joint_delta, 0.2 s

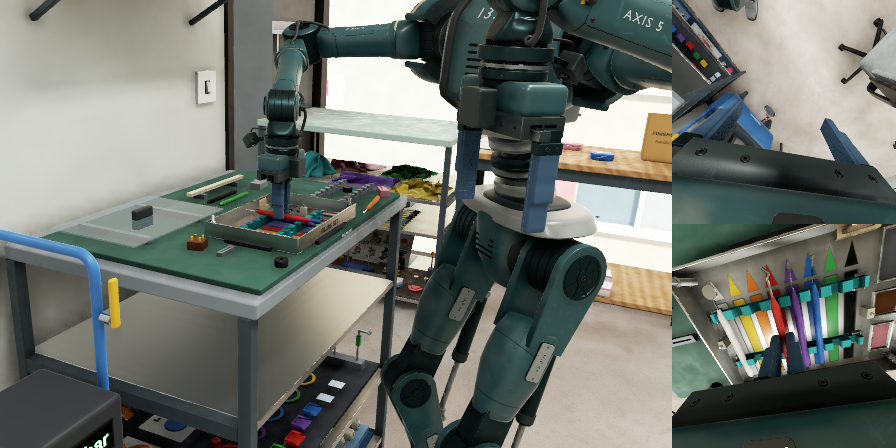R joints 86 42 -110 109 -101 70 114, 407 -169 893, 0 0 -100, -69 -72 0, 9. L joints 18 86 -3 105 90 -106 16, 360 478 1089, 0 0 -100, 0 100 0, 110. Torso joints 458. Base. Camera 725 994 1251, -34 -89 -30, -94 34 4

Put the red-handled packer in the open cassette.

R500500500499499500499491 L499500500500500500500500 B500500500
